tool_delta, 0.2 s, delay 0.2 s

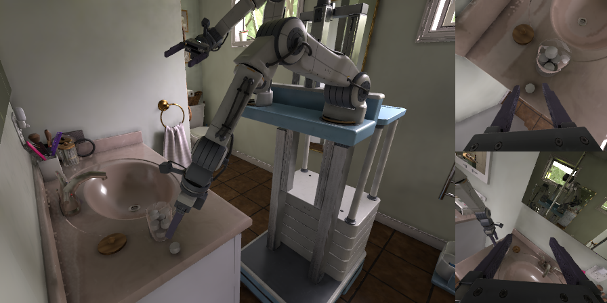R -161 9 801, -42 30 -86, -89 -33 32, 80. L -144 418 465, -42 90 7, 17 0 99, 48. Camera 1382, 0 40 92, 100 0 0

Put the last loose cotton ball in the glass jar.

R500500500 L488494507501501498500
